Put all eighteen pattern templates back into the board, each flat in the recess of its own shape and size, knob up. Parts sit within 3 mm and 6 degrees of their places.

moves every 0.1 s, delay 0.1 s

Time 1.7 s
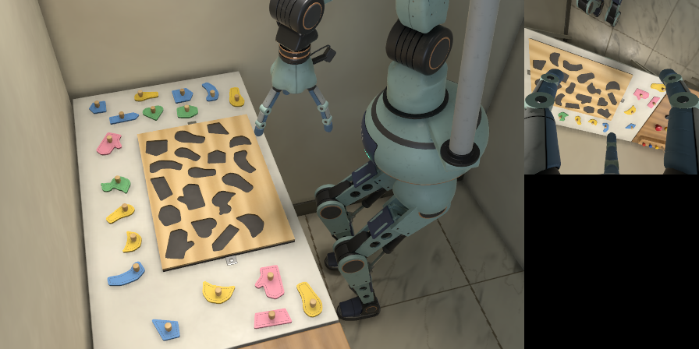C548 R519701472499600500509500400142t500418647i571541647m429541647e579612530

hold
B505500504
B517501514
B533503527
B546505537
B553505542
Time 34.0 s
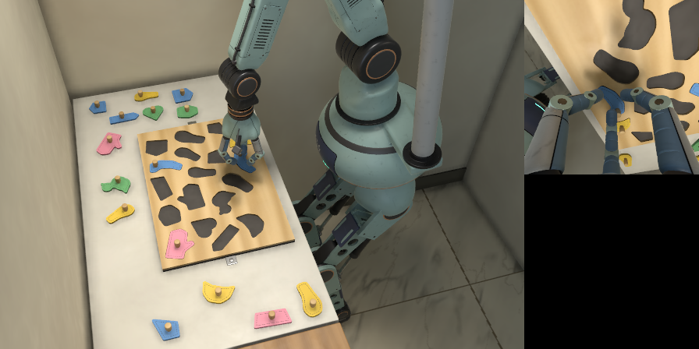C548 R492760494499600501414499551030t500477646i520511646m480512646e528620514

R511501436499456499500
R511501436499456499500
R510501437499457499500
R510501437499457499500
R511501437499457499500
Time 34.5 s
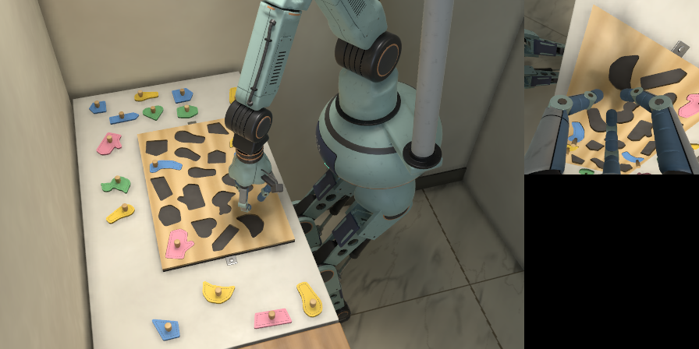C548 R498760460500600501404500472030t500477646i520511646m480512646e527625498

R511500438498457499500
R510500438498457500500
R510500438499457500500
R511501436499457499500
R511503436499457499500
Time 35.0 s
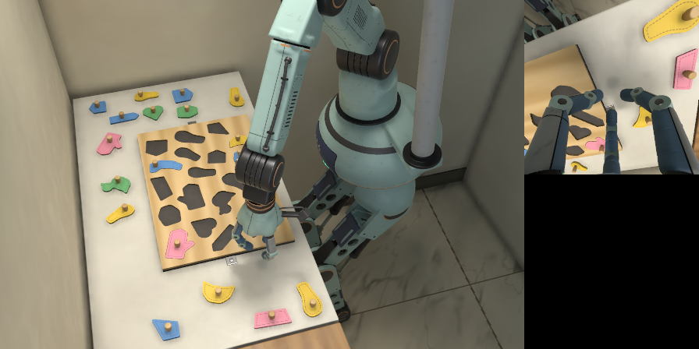C548 R504759426500600501454500411030t500477646i520511646m480512646e529634480

R510505439499458500500
R508509450499465500500
R506512462499474500500
R503512479499486500500
R501509493499494500500
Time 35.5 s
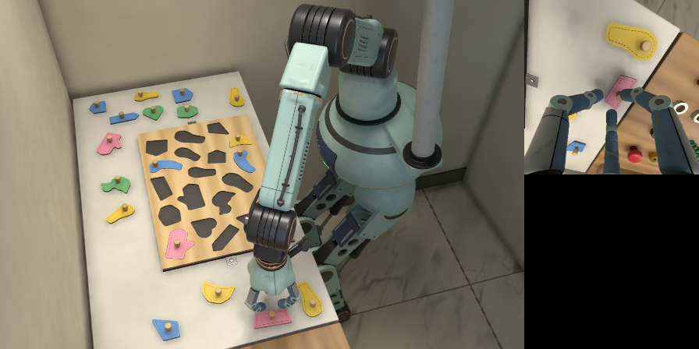C548 R509763397500600501521501402030t500477646i520511646m480512646e531649463

R500505499
hold
hold
hold
R501505500t500504500i496498500m503498500
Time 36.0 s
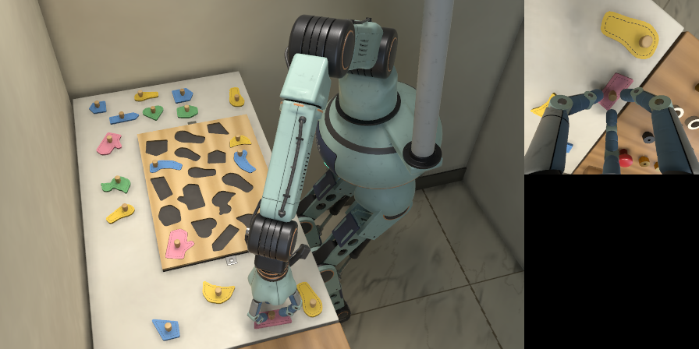C548 R509766395500600500526500403030t500477646i520511646m480512646e531651461

R501510499
R501512498t500504500m503498500
R501510499t500504500i496498500m504498500
R500506500t500504500
R500502500t500504500i496498500m504498500
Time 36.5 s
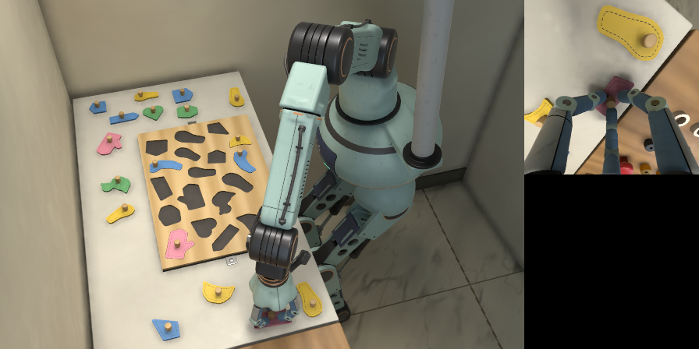C548 R510770394500600500526500403021t500482646i516509646m483510646e530654460

Rt500504500i496498500m504498500
Rt500504500i496498500m504498500
R500498500t500504500i496498500m504498500
R500496500t500501500i499499500m501499500
R500489500t500504497i494496496m506496496
